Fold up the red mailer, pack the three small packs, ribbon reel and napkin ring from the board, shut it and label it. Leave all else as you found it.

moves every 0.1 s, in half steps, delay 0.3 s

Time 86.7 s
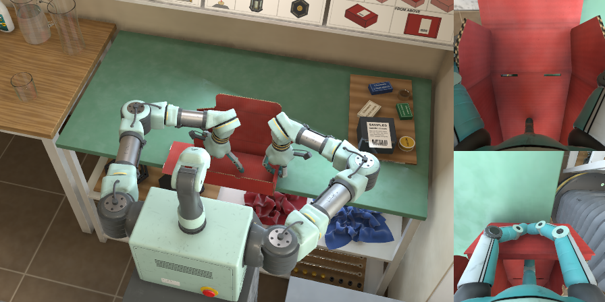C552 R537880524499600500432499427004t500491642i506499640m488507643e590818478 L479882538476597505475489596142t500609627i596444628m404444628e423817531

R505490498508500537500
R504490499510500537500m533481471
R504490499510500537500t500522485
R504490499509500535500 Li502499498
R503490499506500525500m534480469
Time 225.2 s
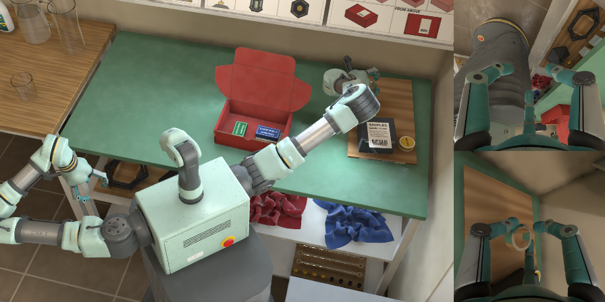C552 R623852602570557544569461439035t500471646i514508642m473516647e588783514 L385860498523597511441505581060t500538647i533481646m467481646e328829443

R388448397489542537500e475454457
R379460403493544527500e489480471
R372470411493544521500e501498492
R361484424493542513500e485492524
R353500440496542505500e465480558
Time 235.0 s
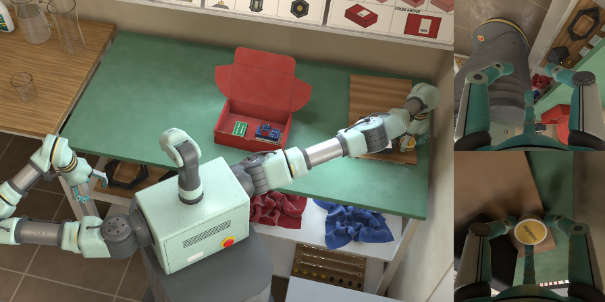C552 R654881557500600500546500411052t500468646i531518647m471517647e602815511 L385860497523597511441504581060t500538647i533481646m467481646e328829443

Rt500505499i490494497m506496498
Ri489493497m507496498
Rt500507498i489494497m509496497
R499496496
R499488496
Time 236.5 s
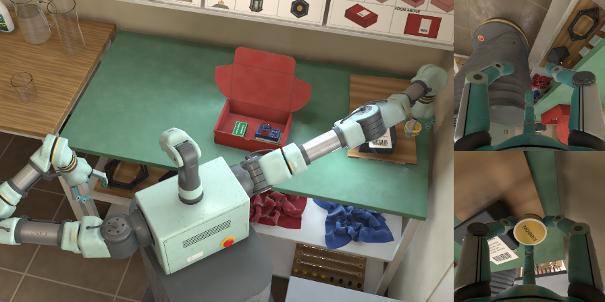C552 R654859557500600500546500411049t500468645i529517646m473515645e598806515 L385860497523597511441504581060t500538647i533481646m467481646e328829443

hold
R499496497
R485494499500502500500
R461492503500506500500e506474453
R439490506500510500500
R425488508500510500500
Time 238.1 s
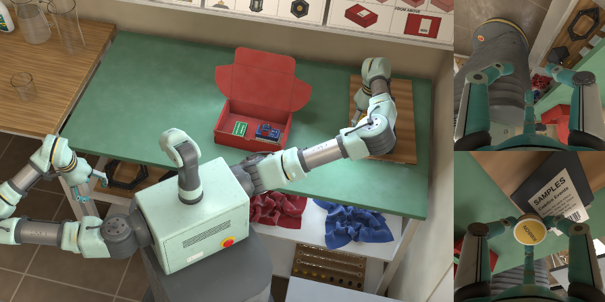C552 R604856561501600500521500402049t500468645i529517646m473515645e597791491 L385860497523597511441504581060t500538647i533481646m467481646e328829443

R339504505499526502500e503522565
R340506510499526502500
R347508514499524504500
R362508518499522504500
R379508519499518504500
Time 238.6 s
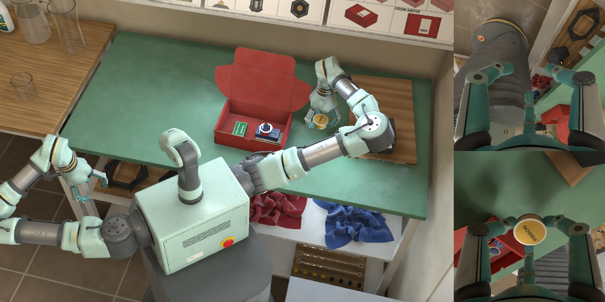C552 R567856562501600501500501400049t500468645i529517646m473515645e597794501 L385860497523597511441504581060t500538647i533481646m467481646e328829443

R393508522499516502500
R404506521501516503500e463512595
R412506522501514503500e451474574
R414504523501514503500e435440560
R401506529499514502500e408412563
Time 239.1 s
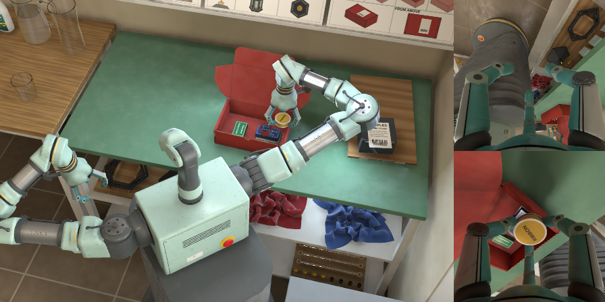C552 R537858566501600500485500401049t500468645i529517646m473515645e592800525 L385860497523597511441504581060t500538647i533481646m467481646e328829443

R382510541499516502500e384414578
R386532541501514503500e389446582
R415562530501510504500
R457576515501506504500
R487570506i490493497m508495498
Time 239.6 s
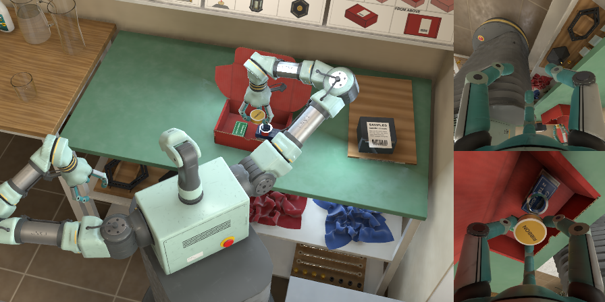C552 R514861573501600500473500404049t500468645i529517646m473515645e570783541 L385860497523597512441504581060t500538647i533481646m467481646e328829443

R499558502
R502546501
R500530500
hold
R501502498t500503499i495497499m504498499
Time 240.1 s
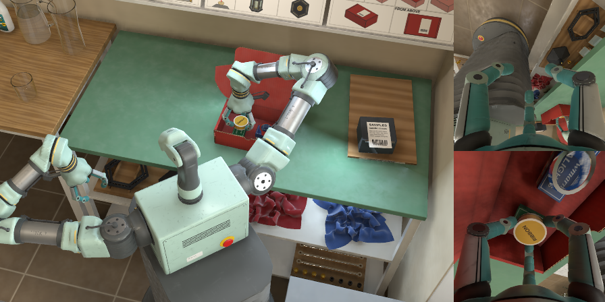C552 R506876576500600500470500405049t500468645i529517646m473515645e564788550 L385860497523597511441504581060t500538647i533481646m467481646e328829443

Rt500499500i501500500m499500500
Rt500498500i501501500m499501500
Rt500497500i503501500m498502500
Rt500497500i503502500m497502500
Rt500495500i505503500m495503500
Rt500495501i503502501m495503501
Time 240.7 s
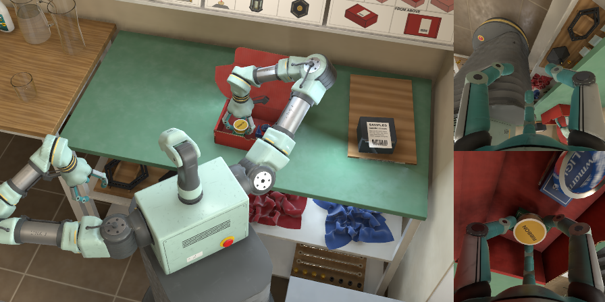C552 R506879577500600500470500405052t500466646i531518646m471515646e564789551 L385860497523597511441504581060t500538647i533481646m467481646e328829443

Rm496503501
hold
Rt500499500
Rt500499500m499501500
hold
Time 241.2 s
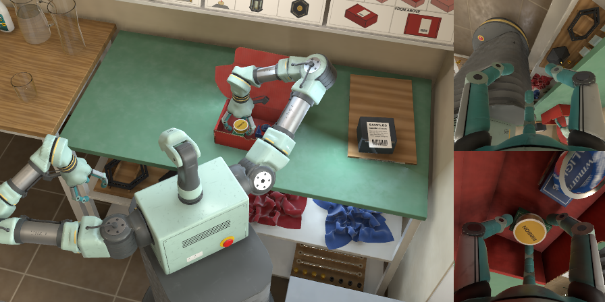C552 R506879577500600500470500405065t500459646i535520647m465520647e564789551 L385860497523597511441504581060t500538647i533481646m467481646e328829443

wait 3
R503498497
hold
hold
R501496498
hold
hold
R501494498 L500498500
R501474498 L501496509503502497500
R501446498 L502494520506502496500
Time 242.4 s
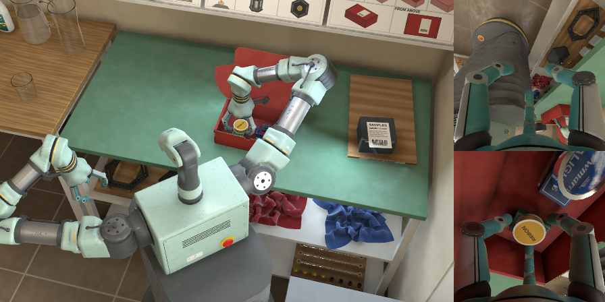C552 R506879576500600500470500405066t500459646i535520647m465520647e564789550 L385860497523597511441504581060t500538647i533481646m467481646e328829443

R501412498 L504494525508504494500
R504394495499504496500 L503492527509504493500
R521412476499518478500e475440470 L503492527509504493500
R541446455496536458500 L503494529509504493500
R552474442494548445500e435442498 L503494529508504494500
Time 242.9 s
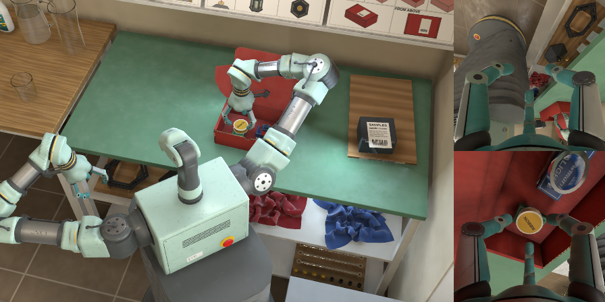C552 R506866576500600501469501405066t500459646i535520647m465520647e565783545 L385859502527595515443503582060t500538647i533481646m467481646e328830444

R555482441494552439500e435466516 L503494529511504493500
R552484442494552439500e447492530 L503494529511504493500
R550488443495550441500e455512539 L503494527509504493500
R540504453496544450500e465526545 L505492527508504494500
R530524464497532461500e474538550 L505492529508502494500
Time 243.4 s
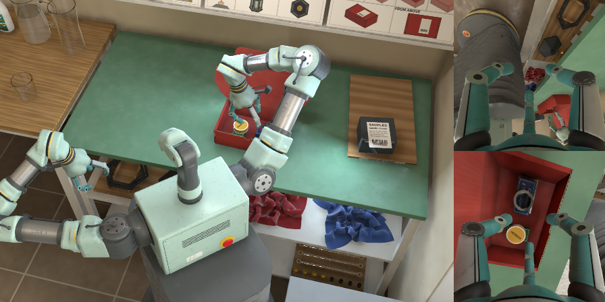C552 R518857565538592490442516420066t500459646i535520647m465520647e554773544 L386858509533592521446500584060t500538647i533481646m467481646e328832446

R515544476497520478500e487552550 L505494529509504493500
R505552480e494550542 L503494529509504493500
R494538468e496536528 L503494527509504493500
R487518453 L504492525510502495500
R483502441 L503494516
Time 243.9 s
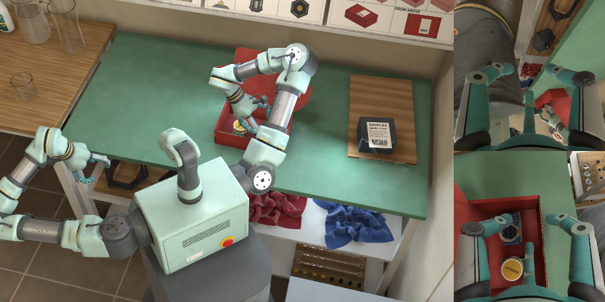C552 R524863556557579477431531435066t500459646i535520647m465520647e550781554 L387857516538589525449498586060t500538647i533481646m467481646e328834449

R482498436
R482498436
R481498438
R483498439
R484496443
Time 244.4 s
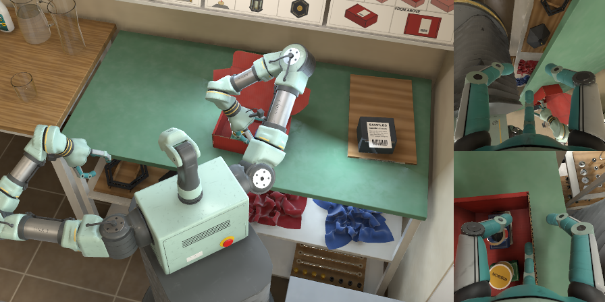C552 R520866544557579478431532435066t500459646i535520647m464520647e548784557 L387856520541587529449495586060t500538647i533481646m467481646e328835450

R493484466m501502500
R500466494e508488488
R504444508m501501500
R502434507499500504500t500503500i498499500m503498500
R497446514492494518500i495497499m504497499
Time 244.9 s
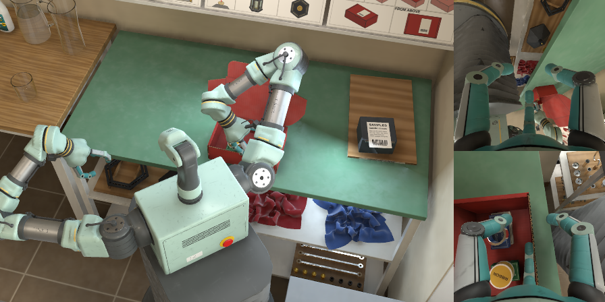C552 R518863535557579477431532435066t500459646i535520647m465521647e545783558 L387856520541587529449495586060t500538647i533481646m467481646e328835450

R493470525483490536500i498499500m502498500
R493488533477488549500t500504500i494497499m505497499
R494492536475486553500t500501500i501501500m499500500e587556482
R492492535475486553500t500499500
R491494533478486550500t500498500
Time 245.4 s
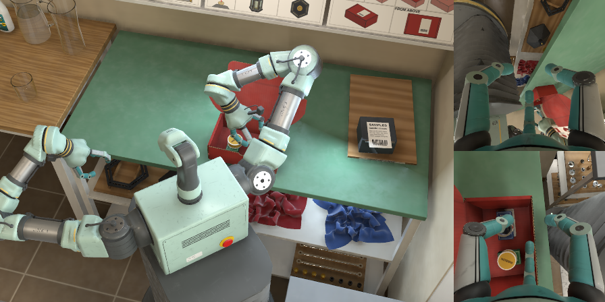C552 R516854539542586472430512430058t500462646i532518647m468519646e558782550 L387856519541587529449495586060t500538647i533481646m467481646e328835450

R494494523486492535500
hold
hold
hold
hold
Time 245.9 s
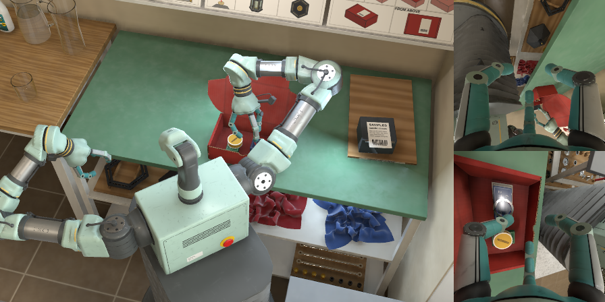C552 R514853546516591461437479425060t500462646i533519646m467519646e571792547 L387856520541587529449495586060t500538647i533481646m467481646e328836450

hold
hold
L499498497500502500500
hold
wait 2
L501496498
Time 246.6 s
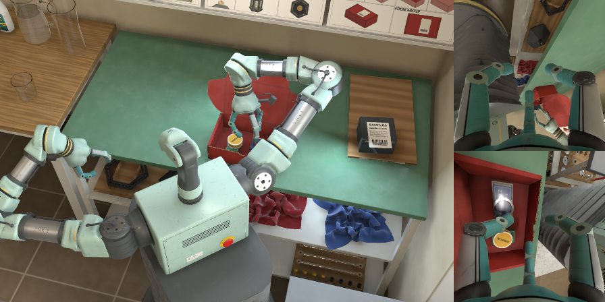C552 R514853546516591462437479425060t500462646i533519646m467519646e571792547 L387856520541587528450495586060t500538647i533481646m467481646e328835450

R501492498e496494505 L501492498e500496500
R501482498e496484505 L501482498e500486500
R501470498e496470505 L501470498e500474500
R501460498e495458502 L501458496e499462502
R501448498e496450501 L501446496e501452503
R501438498e494444498 L501436498e501444504
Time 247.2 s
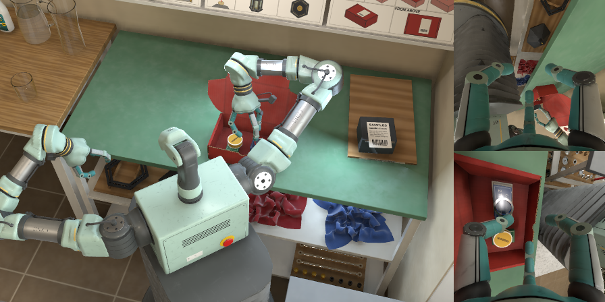C552 R514851546516591462437479425060t500462646i533519646m467519646e571790547 L387854519541587528450495586060t500538647i533481646m467481646e328833450

R501440498e496446501 L501440498e501448504
R501442498e495446502 L501444498e501450504
R501448498e497448503 L501448498e499452502
R501448498e497448503 L501448498e500450500
R501446498e495448502 L501446498e499448502
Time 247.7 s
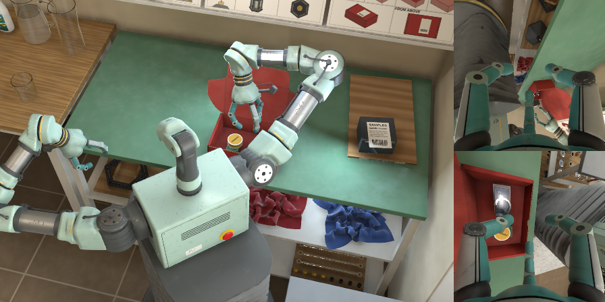C552 R514839546516591462437479425060t500462646i533519646m467519646e571778547 L387842519541587528450495586060t500538647i533481646m467481646e329821450

R501448498e495450502 L501448498e499450502
R501452498e495452502 L501452498e499454502
R501452496e497452503 L501452498e499456502
R501450496e497450503 L501450498e499454502
R501446498e497448503 L503446499e501450503
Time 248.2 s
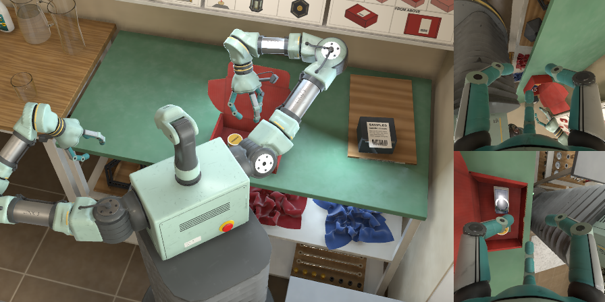C552 R514827546516591462437479425060t500462646i533519646m467519646e571766547 L387830519541587528450495587060t500538647i533481646m467481646e328809450

R501448498e494448504 L503448499e499450502
R501446498e495446502 L501446498e499448502
R501448498e495448502 L501448498e500450500
R501448498e495450502 L501448498e500452500
R501452498e496452505 L501452498e499454502
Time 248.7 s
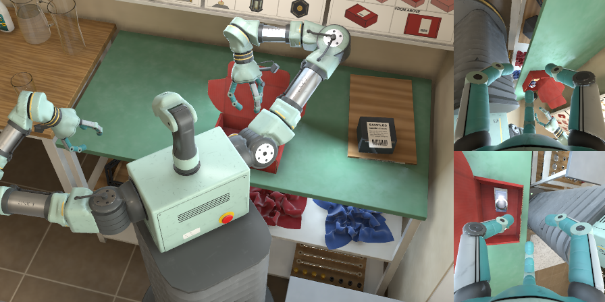C552 R514816546516591462437479425060t500462646i533519646m467519646e571755547 L387819519541587528450495587060t500538647i533481646m467481646e329798450

R501454498e496452505 L501454498e500456500
R501462496e495456507 L501462498e501460498
R501474496e494468506 L501472496e501472498
R501486496e496484505 Le500486500
hold
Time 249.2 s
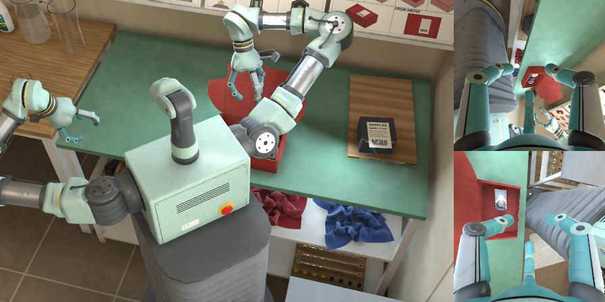C552 R514805546516591462437479425060t500462646i533519646m467519646e571744547 L387808520541587528450495587060t500538647i533481646m467481646e328787450

R501496498
hold
hold
L501496498
hold
B500500494
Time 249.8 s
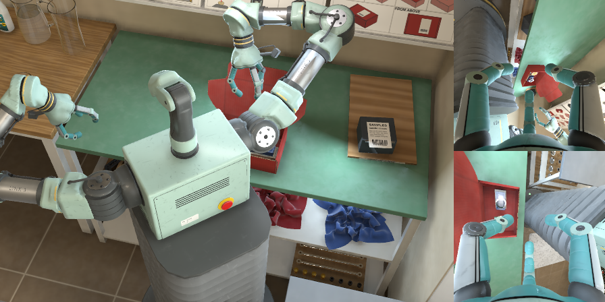C552 R514803546516591462437479425060t500462646i533519646m467519646e571742547 L387806519541587528450495586060t500538647i533481646m467481646e328785450

B500500483
B500499470
B500499459
B499498449
B499498440
B499498432
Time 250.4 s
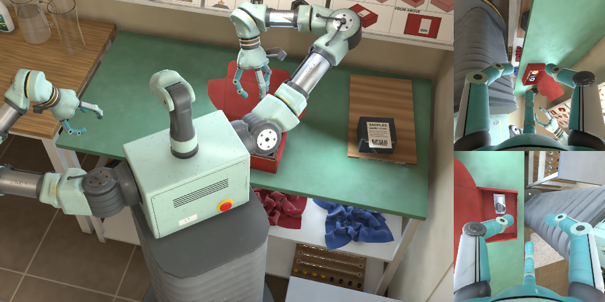C552 R521802542513591460431479430060t500462646i533519646m467519646e579742539 L392806526543587525457495590060t500538647i533481646m467481646e329785461

B500499425
B500498422
B499498420
B499498421
B499498423
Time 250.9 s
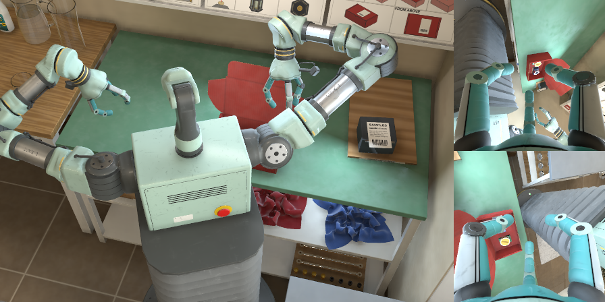C552 R543803527502591459416479450060t500462646i533519646m467519646e598742510 L415806543548587513481495598060t500538647i533481646m467481646e337785497

B499498427
B499498434
B500499442
B500499451
B500499462
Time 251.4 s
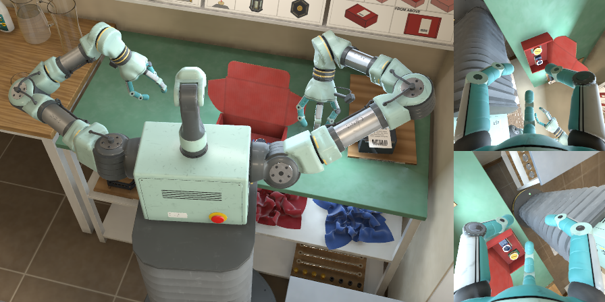C552 R562803505491591459406479474060t500462646i533519646m467519646e610742473 L443806555550587500508495600060t500538647i533481646m467481646e355785531

B500499474
B500500487
hold
hold
hold
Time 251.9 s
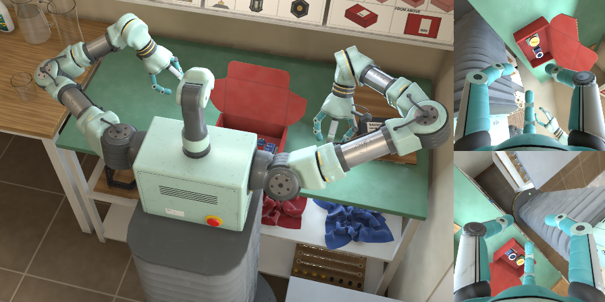C552 R568803494486591461403479486060t500462646i533519646m467519646e612742456 L456806558549587494520495598060t500538647i533481646m467481646e366785545

hold
hold
R501504496503500503500 L501504498496498499500
R502530494514504520500 L498532499481492487500
R505562493527508539500 L496564501464486477500
R507586492535510552500 L493588502452480468500
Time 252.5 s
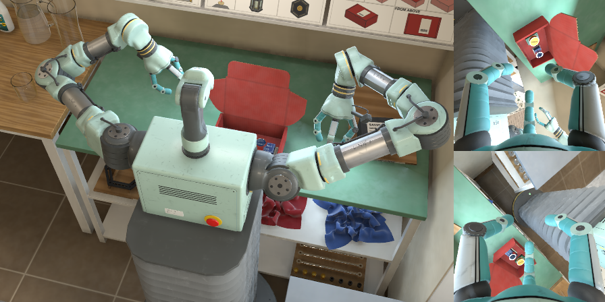C552 R568803494486591461403479486060t500462646i533519646m467519646e612742456 L456806558549587494520495598060t500538647i533481646m467481646e366785545

R509592493538510556500 L496594501450478468500
R507594492538510556500 L495596502448478467500
R506594494538512556500 L496594505448478467500
R504592499538512556500e469660413 L502586518449478465500
R504586512536510555500e464624432 L511572529450478468500
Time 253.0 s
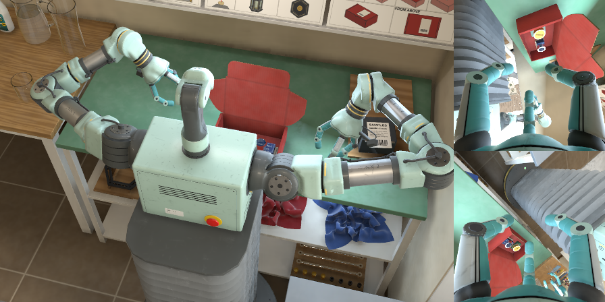C552 R568819493454587483414451484060t500462646i533519646m467519646e620777435 L456822558567571477510523597060t500538647i533481646m467481646e358802535

R502562537532508547500e480568474 L523544548457480472500
R500540561527508539500e502516520 L534518565464484477500
R500520574521506531500 L539500571471488481500
R500506572515506522500 L536492566478490484500
R500496566512506515500 L531488555483490488500
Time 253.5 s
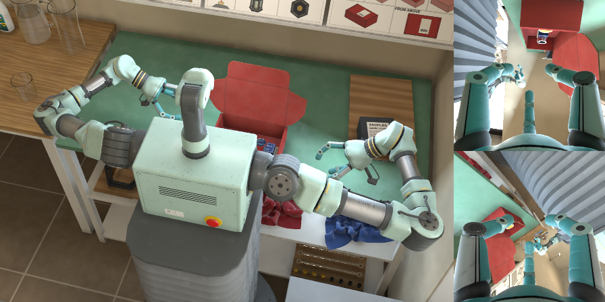C552 R568837498421561509440425472060t500462646i533519646m467519646e615802423 L459837565586540467505557582060t500538647i533481646m467481646e363817532

R497490563509504512500e495558551 L529484550485492488500
R495488575511504512500e484588564 L535482559481492487500
R494486595513504517500e476600587 L543480577476490485500
R494484614514504520500e471592606 L552478592471486481500
R495486623515504522500 L556478600469486481500
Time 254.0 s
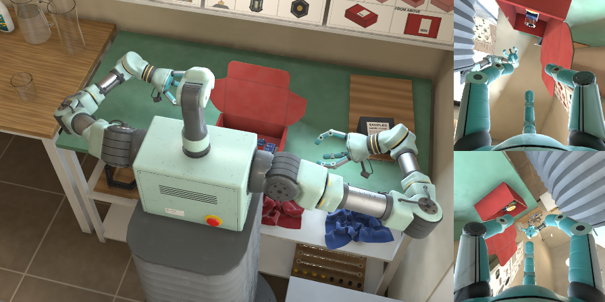C552 R568838515413546517451420466060t500462646i533519646m467519646e615809435 L467835580592524468507570571060t500538647i533481646m467481646e375822540

R495486623515506522500 L545482577476490485500
R494484621515506522500 L524488540488494492500
R492484620515506522500
R490482619515506522500
R492484620515506522500
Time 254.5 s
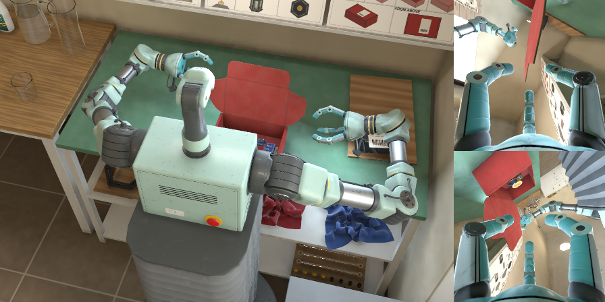C552 R568835542407528524464417458060t500462646i533519646m467519646e608826461 L479831600596505473511582556060t500538647i533481646m467481646e394823551

R494486621515506522500
R494490595513504517500
R495492551507504509500
hold
R499496496
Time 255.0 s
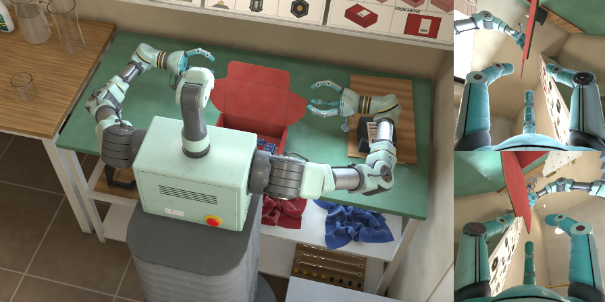C552 R566831570405507529478417449060t500462646i533519646m467519646e597827488 L479831600596504474511582556060t500538647i533481646m467481646e394823550

hold
hold
hold
hold
hold
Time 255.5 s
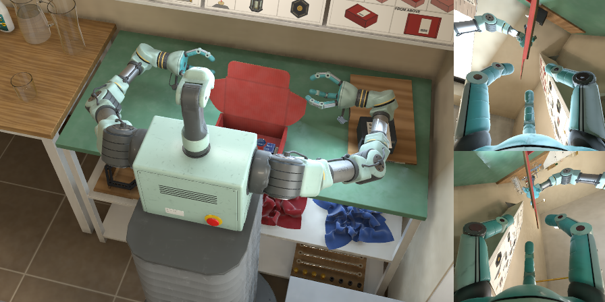C552 R566831574405504531479418447060t500462646i533519646m467519646e597827490 L479831600596504474511582556060t500538647i533481646m467481646e394823550

L499496497
hold
hold
R492498499 L506498496
R457498508 L541498485
R419498520499500502500 L579498475498500499500
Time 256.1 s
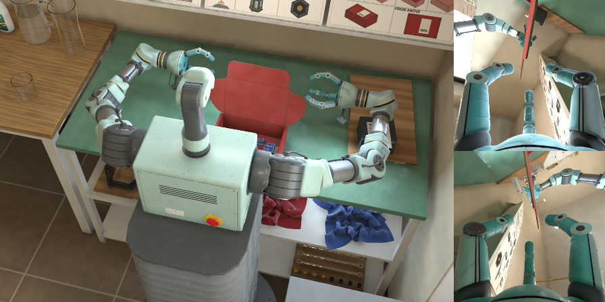C552 R566831574405504531479418447060t500462646i533519646m467519646e597827490 L479831600596504474511582556060t500538647i533481646m467481646e394823550

R405496524 L595498470
R416494523502500501500e460530522 L583496474500500500500
R439494517513500494500 L560496479513500498500
R457494513527500490500 L541494487528502493500
R478492509541500487500 L521492495542502489500
